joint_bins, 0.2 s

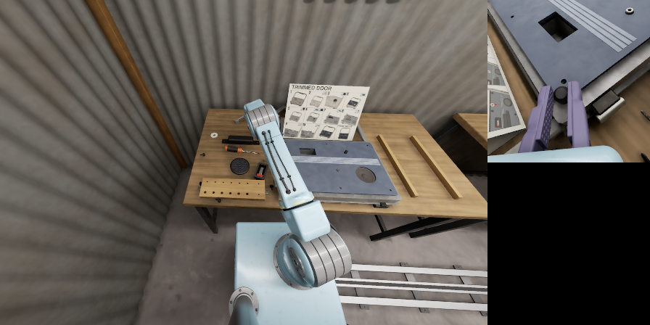R joints -19 72 -16 59 -71 121 -83, 621 -5 116, -49 -76 -42, -84 53 1, 16. Torso joints 564. Base. Head 0 55. Camera 12 185 741, 57 0 -82, 0 -100 0

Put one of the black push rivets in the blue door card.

130 125 130 136 130 120 135 0 128 128 128 128 128 128
